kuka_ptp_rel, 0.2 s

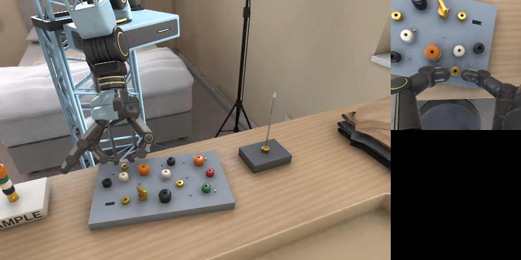R joints 50 39 18 146 17 -35 65, 468 -275 41, 41 -29 -87, -51 -86 5, 17, tips 0 -22 158, 30 125 157, 0 19 160, -30 125 157. Torso joints 511. Camera 929 -522 466, -56 61 -56, 75 66 -2

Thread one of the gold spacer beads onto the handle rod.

PTP_REL {A1 -0.01, A2 1.30, A3 -0.11, A4 -0.14, A5 -0.36, A6 -1.14, A7 0.08}
GRIP(14.6)
SET_thumb({thumb_x 0.0, thumb_y 1.7, thumb_z 0.0})
SET_middle({middle_x 0.0, middle_y -2.1, middle_z 0.1})
